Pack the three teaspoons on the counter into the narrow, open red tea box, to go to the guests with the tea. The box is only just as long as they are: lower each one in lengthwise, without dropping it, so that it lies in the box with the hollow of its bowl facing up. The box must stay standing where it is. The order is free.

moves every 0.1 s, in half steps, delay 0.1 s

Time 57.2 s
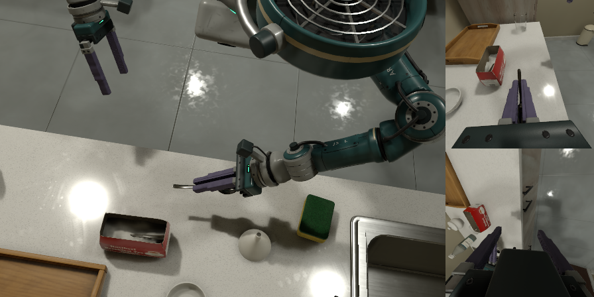C560 R455696404526589462526531591080e448659479 L499713350418557505506500600006e592646351

L458478469500506498500
L455478465499504496500
L440476456499504486500
L427476441498502472500
L420480432493498463500
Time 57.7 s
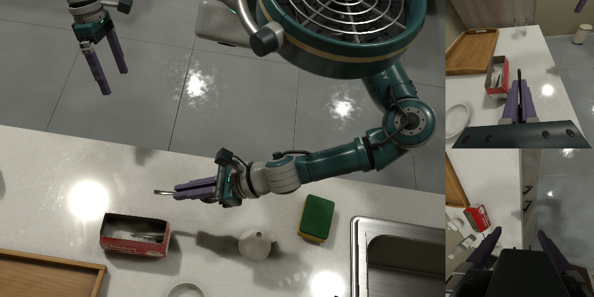C560 R455696404526589462526531591080e448659479 L490709344419558510512500599006e585649349

L430486436493496461500
L445494449494498464500
L458500463495498470500
L474508477497500480500
L485510487497500488500
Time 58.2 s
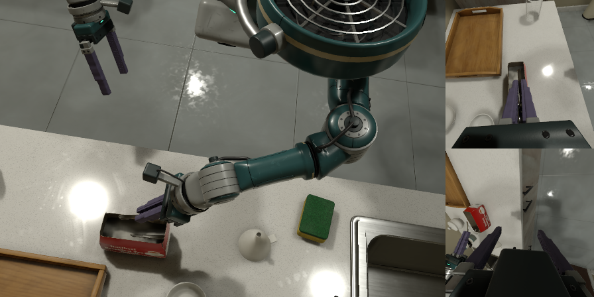C560 R455696404526589462526531591080e448659479 L473705330440580508512500599006e558649345

hold
L498502499
L500500500500500500500
hold
L498500500
hold
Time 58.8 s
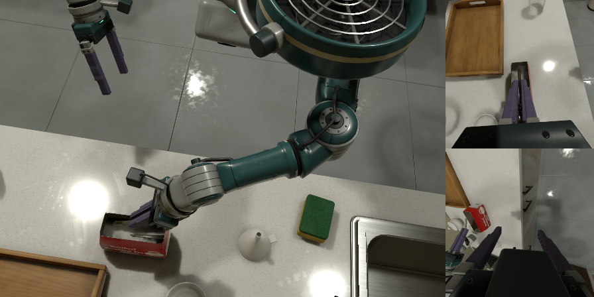C560 R455696404526589462526531591080e448659479 L470706328446584506512500599006e553649346

hold
L494514499499500496500
L488532501498500492500
L478550503500500490500
L476560504498500490500
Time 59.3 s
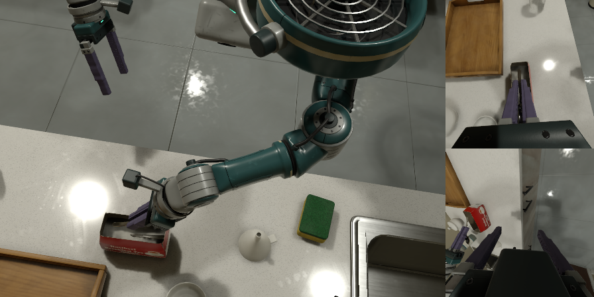C560 R455696404526589462526531591080e448659479 L468709328448585506512500599006e550650347

L476560504499500494500
L478552501
L484538500
L488528501499498502500
L496520499500498510500
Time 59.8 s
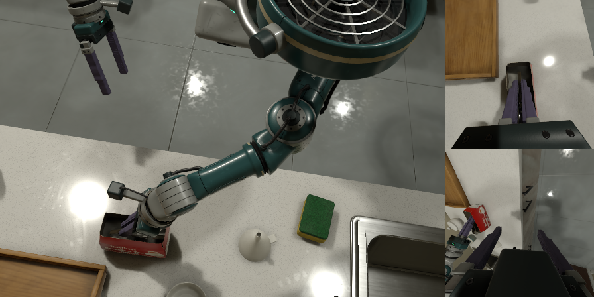C560 R455696404526589462526531591080e448659479 L463722329452588506512500599006e538656352

L500518500502500516500
L502514500502500518500
L500510502502500516500
L502504500
hold
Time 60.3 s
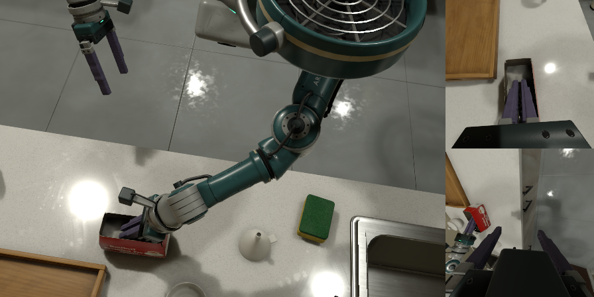C560 R455696404526589462526531591080e448659479 L462727329442582506511500599006e542660352

hold
hold
L500500500500500500510
L500500500500500500507
hold
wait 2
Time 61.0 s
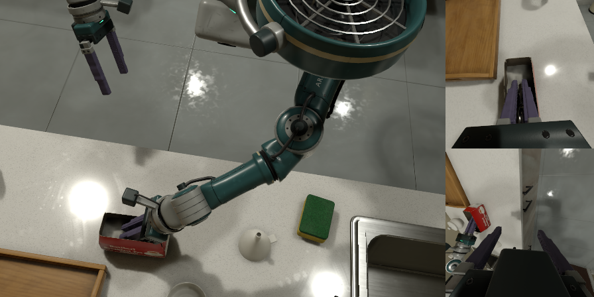C560 R455696404526589462526531591080e448659479 L463727329441581507511500599009e543661352

hold
L500494500
L504482499
L508462498
L512444499
L512438499
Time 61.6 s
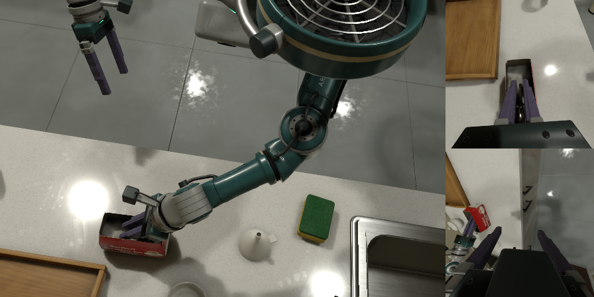C560 R455696404526589462526531591080e448659479 L463724329441581506511500599013e545659350

L512444499
L508456500e516472488
L506470501
L502484500
L502494500
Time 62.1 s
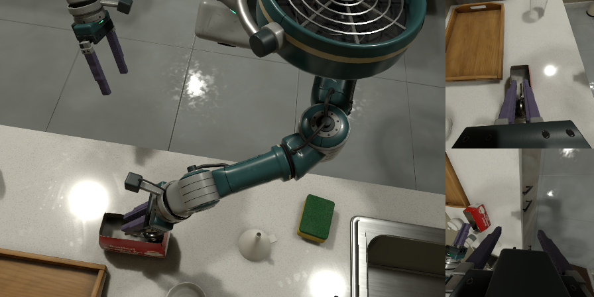C560 R455696404526589462527531591080e448659479 L466711328441581506511501599013e551652347

hold
hold
hold
L505484505501500504540
L512464509502500510540
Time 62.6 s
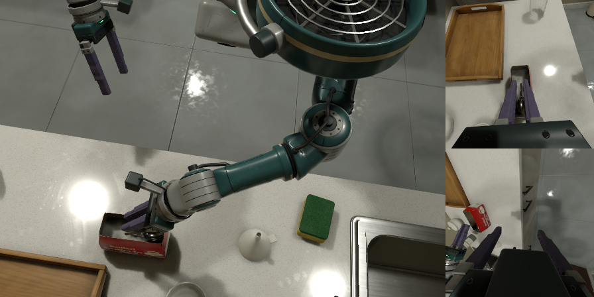C560 R455696404526589462526531591080e448659479 L466710328441581507511500599013e551651346

L524448517502500518540
L537444526504500524540
L550448538504502524540
L553458543503502520540
L540482540503502512540
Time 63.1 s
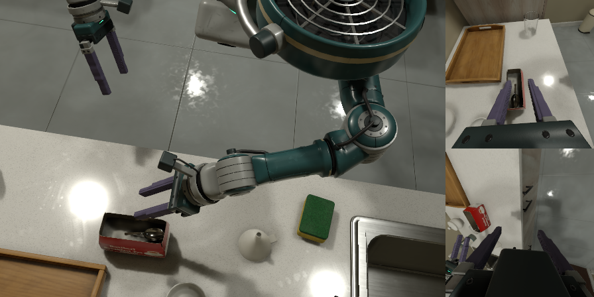C560 R455696404526589462526531591080e448659479 L475697334429570508511500599040e568648345

L523506529501500506535
L506518517
L500518508
hold
L498504500
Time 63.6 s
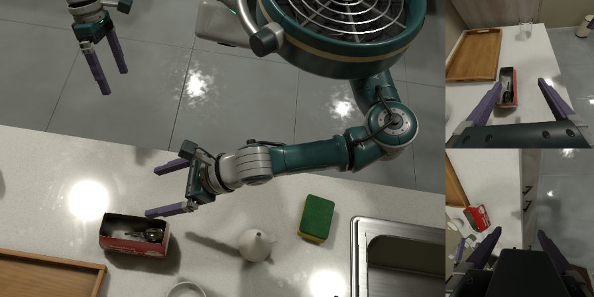C560 R455696404526589462526531591080e448659479 L479699339426567508511500599080e576648346

hold
hold
hold
hold
hold
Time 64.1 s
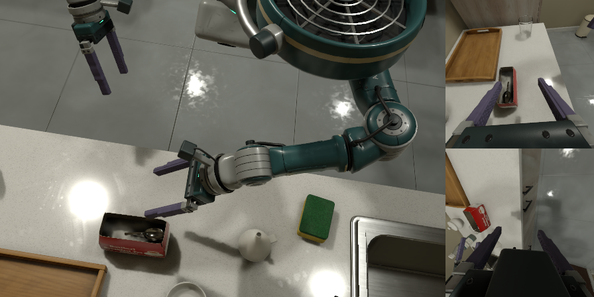C560 R455696404526589462526531591080e448659479 L478699339426567508511500599080e576648346

hold
hold
hold
hold
hold
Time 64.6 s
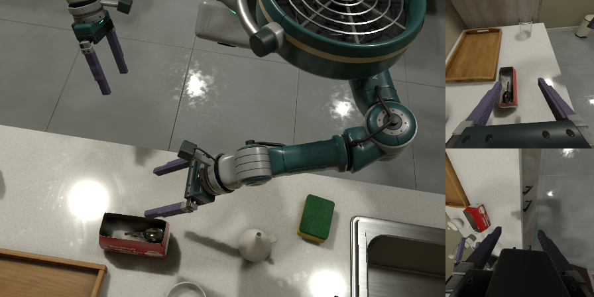C560 R455696404526589462526531591080e448659479 L478699339426567508511500599080e576648346

done
